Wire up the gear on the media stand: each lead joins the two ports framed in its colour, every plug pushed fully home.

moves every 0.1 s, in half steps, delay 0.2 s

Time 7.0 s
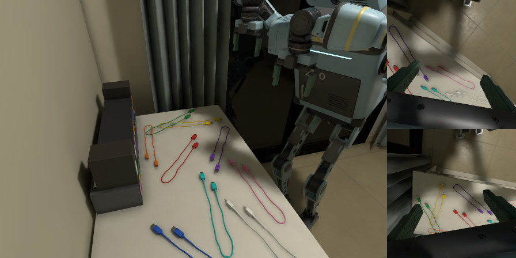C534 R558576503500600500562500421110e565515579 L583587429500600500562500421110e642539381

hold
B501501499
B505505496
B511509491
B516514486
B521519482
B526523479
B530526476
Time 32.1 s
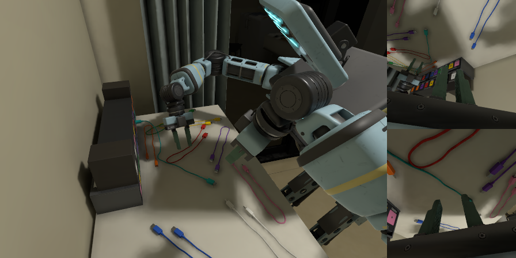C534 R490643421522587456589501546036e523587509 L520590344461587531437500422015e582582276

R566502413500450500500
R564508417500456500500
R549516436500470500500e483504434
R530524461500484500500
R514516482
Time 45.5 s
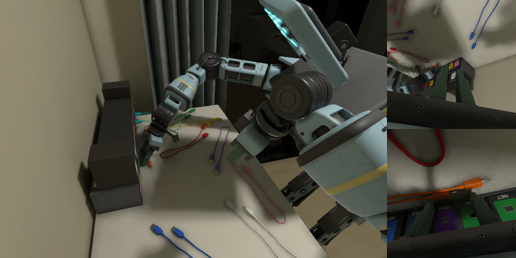C534 R444661429452587488524500403065e516586492 L520590344461587532437500422015e582582276

hold
hold
hold
R506500502
R515500504
R529500508
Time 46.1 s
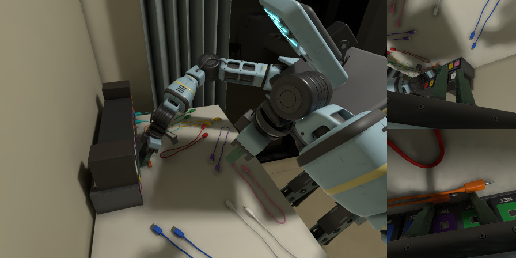C534 R443663429452587488524500403065e516587490 L520590344461587532437500422015e582582276

R542500509
R547502512
R549502512500500500500e513488530
R549502512e513488530
R545502511e512494527
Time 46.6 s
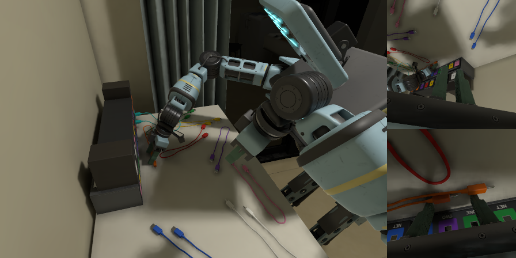C534 R451663431451587488524500403065e518585496 L520590344461587532437500422015e582582276

R534500508e509494519
R519498506
R502486501
R492474499
R490452498
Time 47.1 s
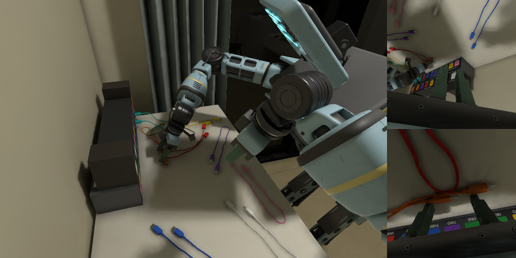C534 R461663434451586488524500403065e521583502 L520589344461587532437500422015e582582276

R494438498
R498440499e510470507
R500452500e509472504
R500472500
hold
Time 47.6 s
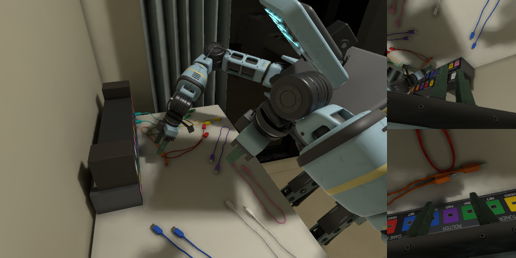C534 R460651434451587488524500403065e522578503 L520590344461587532437500422015e582582276

hold
hold
R513488501500494500466
R523474503500484500500
R523472501500464500500
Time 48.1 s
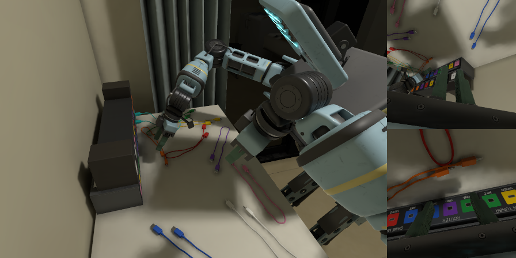C534 R461646434452587487526500403059e523575505 L520590344461587532437500422015e582582276

R520478498500446500500
R519484495500438500500
R518486493500436500500e516510529
R516490489500434500500e508510517
R513494486500434500500
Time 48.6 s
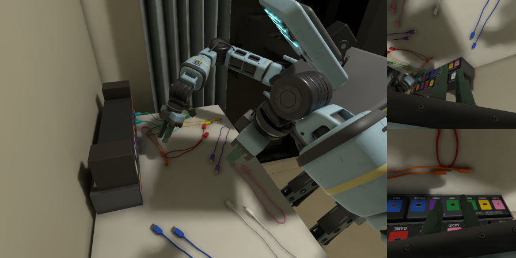C534 R466641433461586469562500422031e528576513 L520590344461587532437500422015e582582276

R506502485501436498500
R502510486501436498500
R500512485500434500500
R501514487500434500500
R502518490500434500500e475524463
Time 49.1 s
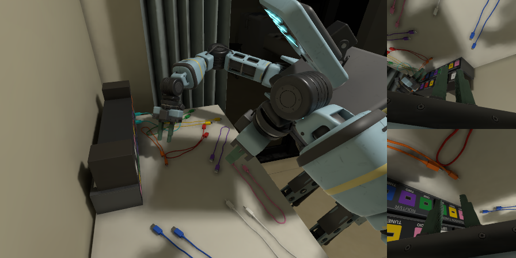C534 R468641430486587452595499470031e527582514 L520590344461587532437500422015e582582276

R501522492499438502500
R501524494499456502500
R502524496500474500500
R501514498
R500506500
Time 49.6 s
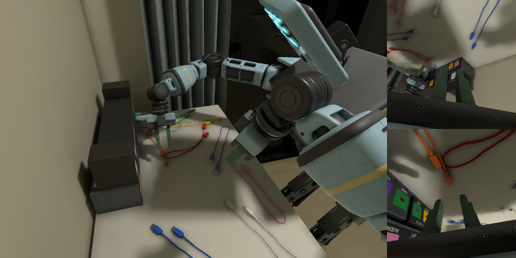C534 R468646427510586450598500520031e521589505 L520590344461587532437500422015e582582276

hold
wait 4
R497498501
hold
hold
R500500500500498500500
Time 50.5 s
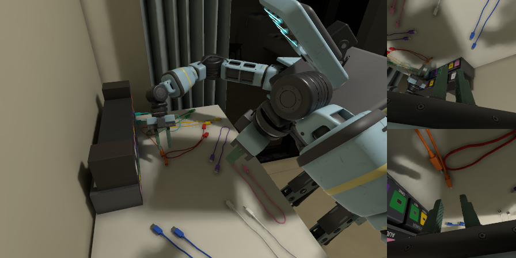C534 R468647427511586451597500522031e520590503 L520590344461587532437500422015e582582276

hold
R502506494502500501494
R504516486
R504528485
R502540490
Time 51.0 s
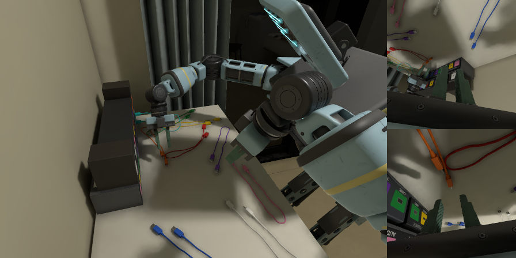C534 R468647427512586451597500523030e520590503 L520590344461587532437500422015e582582276

R501546494
R499548497e495518491
R501542498e498512495
R501534498
R500524500
